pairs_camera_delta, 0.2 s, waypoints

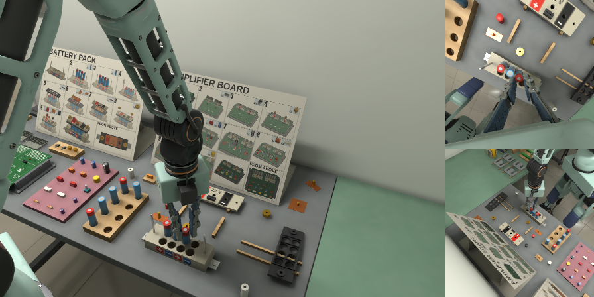R -83 182 752, -2 81 59, 94 -19 30, 20. Base. Camera 675, 2 -80 -59

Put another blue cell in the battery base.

position x=+0 y=+0 z=+0 rotation rx=+0.0 ry=-0.2 rz=+0.3 grip=+12
